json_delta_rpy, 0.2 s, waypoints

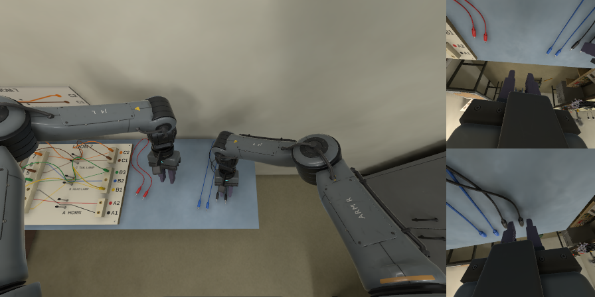R 329 -13 31, -50 2 -87, -5 -100 0, 26. L 362 204 181, -49 7 -87, -16 -99 0, 26. Base. Head 0 69. Camera 216 0 860, 36 0 -93, 0 -100 0

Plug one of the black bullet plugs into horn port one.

{"right": {"position": {"x": -9.6, "y": 0.1, "z": -11.8}, "rotation": {"roll": -0.1, "pitch": 0.0, "yaw": 0.0}}, "left": {"position": {"x": 0.1, "y": 0.1, "z": 0.1}}, "head": {"pan": 0.1, "tilt": 0.0}}
